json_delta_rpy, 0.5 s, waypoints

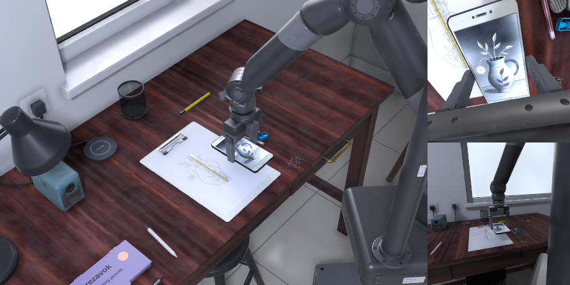R 293 469 68, 0 0 -100, 71 -70 -1, 85. Camera -859 551 1207, 72 0 -69, -4 -100 -4

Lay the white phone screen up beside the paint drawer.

{"arm": {"position": {"x": 142.5, "y": -134.8, "z": 0.6}, "rotation": {"roll": 0.0, "pitch": 0.0, "yaw": -0.5}, "grip": 0.68}}
